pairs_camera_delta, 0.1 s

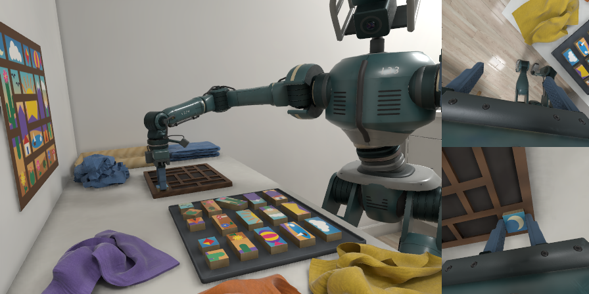R -193 122 1068, 6 98 18, 32 15 -94, 36. L 415 -74 496, 6 98 18, -74 -8 67, 110. Base. Camera 338, -6 -98 -18

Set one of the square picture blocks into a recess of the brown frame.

R: position x=+0 y=+0 z=+0 rotation rx=+0.4 ry=+0.0 rz=-0.3 grip=+15 | base forward=+0 left=+0 turn_left=+0.0
